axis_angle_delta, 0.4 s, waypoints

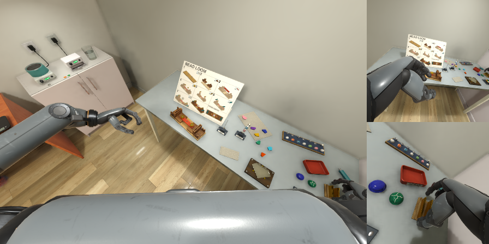R 148 -753 43, 0 0 -100, 76 -65 0, 45, tips 17 5 124, 27 88 125, 6 44 75, -13 41 66. L 398 201 282, -32 -69 -64, -91 42 0, 34, tips 17 -21 123, 26 -72 124, 6 -72 124, -13 -41 67. Base. Camera 121 -1 729, 55 -1 -83, -2 -100 0

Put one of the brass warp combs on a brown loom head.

right position: 0.1 0.0 -0.9; rotation: 0.07 0.77 -0.63 0.2; gripper: 4.5; thumb: 0.0 0.0 0.0; index: 0.0 0.0 0.0; middle: 0.0 0.0 0.0; ring: 0.0 0.0 -0.1
left position: 0.0 0.0 0.0; gripper: 3.4; thumb: 0.0 0.0 0.0; index: 0.0 0.0 0.0; ring: 0.0 0.0 -0.2
base: 0.0 0.0 0.0
